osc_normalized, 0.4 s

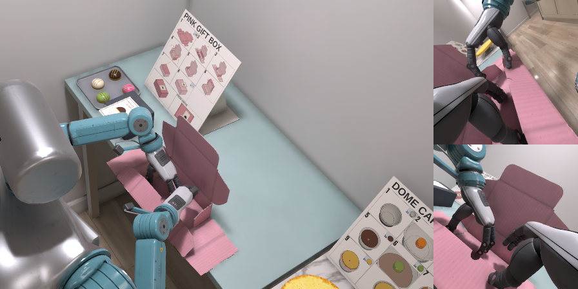R 489 -41 60, 38 24 -90, 92 -1 39, 60, tips 15 9 124, 21 84 125, 4 84 125. L 517 54 17, 1 1 -100, -7 100 1, 75, tips 15 -2 125, 21 -92 125, 4 -93 125. Base. Camera -206 -610 1319, 55 38 -74, 66 -74 11

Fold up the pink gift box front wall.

[-0.130, -0.005, 0.066, -0.002, -0.092, 0.066, -0.16, -0.003, 0.011, -0.006, 0.000, 0.000, 0.000, 0.000, 0.000, 0.000, 0.000, 0.000, 0.000, 0.000, 0.000, 0.000, -0.64, 0.000, 0.000, 0.000, 0.000, 0.000, 0.000, 0.006, 0.007, -0.001, 0.000, 0.000, 0.000]
